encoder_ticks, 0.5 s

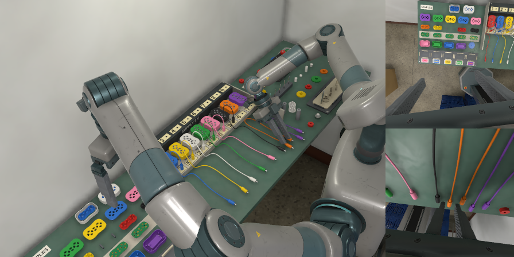R joints 100 62 -124 111 -59 87 -126, 361 -358 35, -64 16 -75, -24 -97 0, 24. L joints 154 42 -127 79 -49 110 -151, 523 378 522, 0 0 -100, 0 -100 0, 128. Torso joints 620. Base. Camera 68 801 1264, 38 -60 -70, -88 -48 -7
3184,2751,642,3308,1375,3043,614,24,3797,2525,605,2945,1486,3298,329,128,620,0,0,2048

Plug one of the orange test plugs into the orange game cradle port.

3123,2748,665,3295,1377,3046,605,24,3797,2526,605,2946,1486,3297,329,128,621,0,0,2048
